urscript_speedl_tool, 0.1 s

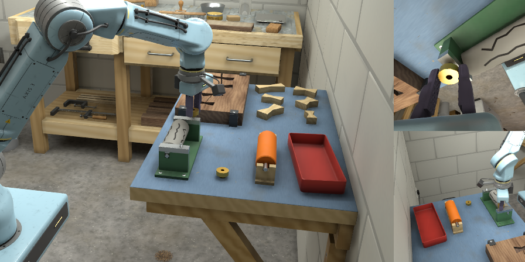R -2 476 1159, -1 100 1, -52 0 -85, 27. Camera 571, 1 42 91, 100 -3 0

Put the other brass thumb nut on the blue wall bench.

speedl(in_tool([0.004, -0.001, -0.030, 0.00, 0.00, 0.00]), a=5)
rq_move(254)
